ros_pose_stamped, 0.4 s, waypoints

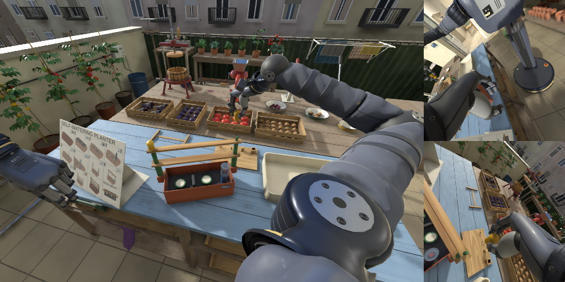R 418 -524 353, 3 -3 -100, 98 -19 4, 17, tips 15 31 124, 24 62 125, 6 64 125, -10 42 56, -22 41 51. L 523 52 315, 0 0 -100, 84 54 0, 31, tips 16 -24 125, 24 -70 126, 6 -70 125, -10 -40 66, -21 -39 59. Base. Head -46 40. Camera 109 -62 681, 53 -55 -65, -72 -69 0
right_pose: {position: {x: 0.4180, y: -0.5242, z: 0.3534}, orientation: {x: 0.771, y: 0.637, z: 0.000, w: 0.023}}
right_gripper: {position: 0.0172}
right_thumb: {thumb_x: 0.0153, thumb_y: 0.0306, thumb_z: 0.1242}
right_index: {index_x: 0.0245, index_y: 0.0621, index_z: 0.1255}
right_middle: {middle_x: 0.0058, middle_y: 0.0636, middle_z: 0.1251}
right_ring: {ring_x: -0.0100, ring_y: 0.0418, ring_z: 0.0562}
right_little: {little_x: -0.0216, little_y: 0.0414, little_z: 0.0510}
left_pose: {position: {x: 0.5228, y: 0.0518, z: 0.3150}, orientation: {x: 0.477, y: 0.879, z: -0.001, w: 0.001}}
left_gripper: {position: 0.0312}
left_thumb: {thumb_x: 0.0156, thumb_y: -0.0240, thumb_z: 0.1247}
left_index: {index_x: 0.0237, index_y: -0.0701, index_z: 0.1255}
left_middle: {middle_x: 0.0064, middle_y: -0.0702, middle_z: 0.1250}
left_ring: {ring_x: -0.0096, ring_y: -0.0400, ring_z: 0.0656}
left_little: {little_x: -0.0214, little_y: -0.0389, little_z: 0.0593}
base: {forward: 0.0000, left: 0.0000, turn_left: 0.000}
head: {pan: -0.803, tilt: 0.706}

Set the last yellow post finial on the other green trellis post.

right_pose: {position: {x: 0.3850, y: -0.4948, z: 0.3242}, orientation: {x: 0.778, y: 0.628, z: 0.001, w: 0.022}}
right_gripper: {position: 0.0022}
right_thumb: {thumb_x: 0.0169, thumb_y: 0.0440, thumb_z: 0.1203}
right_index: {index_x: 0.0229, index_y: 0.0536, index_z: 0.1228}
right_middle: {middle_x: 0.0056, middle_y: 0.0579, middle_z: 0.1230}
right_ring: {ring_x: -0.0100, ring_y: 0.0428, ring_z: 0.0552}
right_little: {little_x: -0.0210, little_y: 0.0407, little_z: 0.0515}
left_pose: {position: {x: 0.5226, y: 0.0521, z: 0.3150}, orientation: {x: 0.477, y: 0.879, z: -0.001, w: 0.001}}
left_gripper: {position: 0.0313}
left_ring: {ring_x: -0.0096, ring_y: -0.0400, ring_z: 0.0657}
left_little: {little_x: -0.0211, little_y: -0.0390, little_z: 0.0588}
